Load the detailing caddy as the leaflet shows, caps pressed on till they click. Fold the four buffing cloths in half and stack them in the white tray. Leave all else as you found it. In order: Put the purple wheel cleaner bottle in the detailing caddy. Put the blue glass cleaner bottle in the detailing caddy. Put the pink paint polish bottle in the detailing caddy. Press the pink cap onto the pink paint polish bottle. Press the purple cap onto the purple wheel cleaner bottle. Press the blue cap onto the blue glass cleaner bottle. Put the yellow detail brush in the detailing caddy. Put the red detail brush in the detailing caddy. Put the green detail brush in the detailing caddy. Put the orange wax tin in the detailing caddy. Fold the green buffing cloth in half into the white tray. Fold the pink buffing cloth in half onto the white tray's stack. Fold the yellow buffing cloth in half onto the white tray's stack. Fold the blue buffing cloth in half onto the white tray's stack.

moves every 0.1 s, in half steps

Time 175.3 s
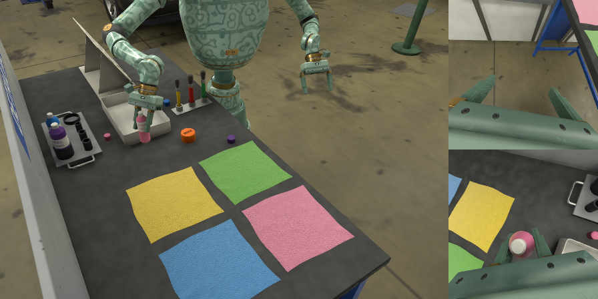C541 R426689495480586454408500540037e395635576 L607698577517576438404500474110e609657682

R422490552500510500500
R422490552500510500500
R423492551501508498500
R421492550503508500500
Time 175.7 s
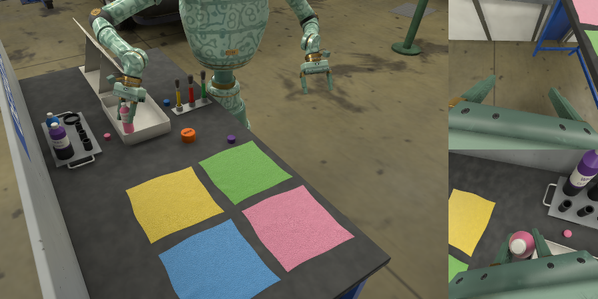C541 R409687506477586455411501546037e382624586 L607698577517576438404500474110e609657682

R421494550502508501500
R421496550500508500500
R419496549500508500500
R422496545500508500500
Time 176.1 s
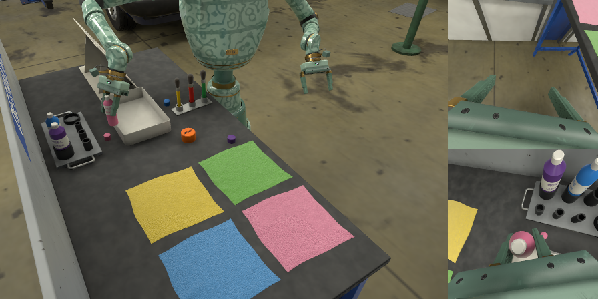C541 R392686516474586457414500552037e374608595 L607698577517576438404500474110e609657682

R418498543500510500500
R417500542502510501500
R416500539502510501500
R415500538500510500500
